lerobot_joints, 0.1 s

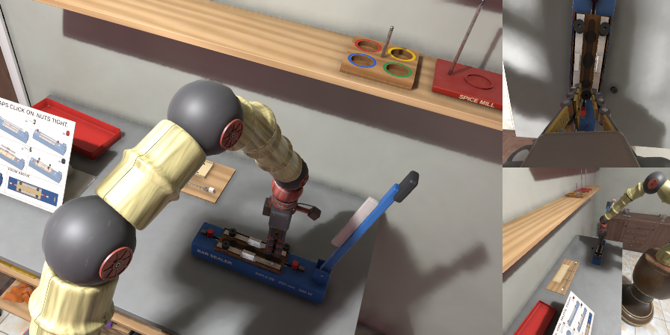R joints 15 24 32 86 0 38 -117, 602 -153 123, 0 0 -100, 98 21 0, 19. Torso joints 258. Base. Camera -121 -322 1081, 69 25 -68, 42 -90 9
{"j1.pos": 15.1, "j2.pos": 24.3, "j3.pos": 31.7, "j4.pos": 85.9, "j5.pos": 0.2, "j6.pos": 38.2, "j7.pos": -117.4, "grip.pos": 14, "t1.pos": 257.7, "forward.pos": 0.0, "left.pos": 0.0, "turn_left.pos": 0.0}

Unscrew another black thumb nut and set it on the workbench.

{"j1.pos": 13.6, "j2.pos": 26.9, "j3.pos": 30.4, "j4.pos": 82.6, "j5.pos": 0.4, "j6.pos": 40.0, "j7.pos": -86.6, "grip.pos": 7, "t1.pos": 257.7, "forward.pos": 0.1, "left.pos": -0.1, "turn_left.pos": 0.0}
